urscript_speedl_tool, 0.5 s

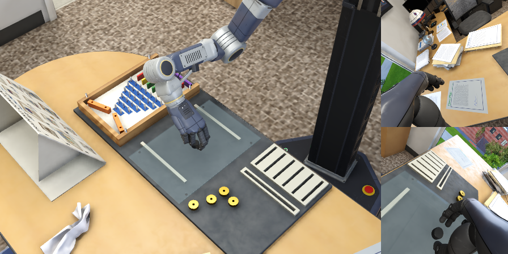R -33 1125 923, 0 100 0, 67 0 -74, 36, tips 15 21 124, 23 72 125, 6 72 125, -10 41 66, -22 39 60. L 497 776 638, 0 100 0, 58 0 82, 96, tips 15 12 123, 21 -106 124, 4 -106 125, -13 -107 122, -28 -104 102. Base. Camera 1189, -3 76 65, 100 4 0

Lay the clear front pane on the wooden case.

speedl(in_tool([0.000, 0.002, 0.035, 0.00, 0.00, 0.00]), a=5) # right
rq_move(188) # right
set_thumb([0.000, 0.010, 0.000]) # right
set_index([0.000, -0.013, 0.000]) # right
set_middle([0.000, -0.013, 0.000]) # right
set_ring([0.000, 0.000, 0.000]) # right
set_little([0.000, 0.000, 0.000]) # right
speedl(in_tool([0.000, 0.000, 0.000, 0.00, 0.00, 0.00]), a=5) # left
rq_move(0) # left
set_thumb([0.000, 0.000, 0.000]) # left
set_index([0.000, 0.000, 0.000]) # left
set_middle([0.000, 0.000, 0.000]) # left
set_ring([0.000, 0.000, 0.000]) # left
set_little([0.000, 0.000, 0.000]) # left
set_base([0.000, 0.000, 0.000])
